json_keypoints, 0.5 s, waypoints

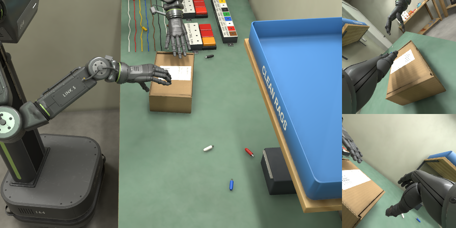R 577 -174 1021, 50 19 -85, 83 16 53, 68, tips 13 -1 105, 18 80 106, 4 79 106, -11 80 102, -23 79 90. L 609 83 958, 6 -22 -97, -23 95 -23, 23, tips 47 -87 62, 22 -120 81, 4 -126 89, -14 -120 84, -34 -105 70. Base. Camera 708 -1077 1835, -7 69 -72, 100 9 0
{"right": {"points": [517.1, -197.2, 1122.5, 539.9, -181.5, 997.6, 613.6, -167.0, 1044.3], "thumb": [12.6, -1.4, 104.8], "index": [17.7, 79.9, 105.7], "middle": [3.6, 79.3, 105.6], "ring": [-10.6, 80.4, 102.4], "little": [-22.8, 78.9, 90.2]}, "left": {"points": [601.9, 110.3, 1074.8, 604.1, 103.9, 953.0, 613.9, 63.0, 963.0], "thumb": [46.9, -87.3, 62.2], "index": [22.3, -120.3, 81.0], "middle": [4.1, -126.1, 88.9], "ring": [-14.3, -119.9, 84.4], "little": [-33.7, -104.6, 70.2]}, "base": [0.0, 0.0, 0.000]}

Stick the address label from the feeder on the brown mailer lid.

{"right": {"points": [481.6, -261.3, 1129.9, 508.8, -242.7, 1006.1, 579.7, -222.1, 1057.4], "thumb": [12.6, -2.2, 104.7], "index": [17.7, 80.5, 105.6], "middle": [3.7, 80.2, 105.5], "ring": [-10.6, 81.3, 102.3], "little": [-23.3, 81.2, 89.1]}, "left": {"points": [548.8, 230.7, 1097.0, 552.5, 216.5, 975.9, 562.4, 175.8, 988.9], "index": [23.1, -120.3, 81.4], "middle": [3.6, -129.8, 84.0], "ring": [-14.1, -122.0, 80.7], "little": [-34.1, -104.2, 70.4]}, "base": [0.1, 0.0, 0.000]}
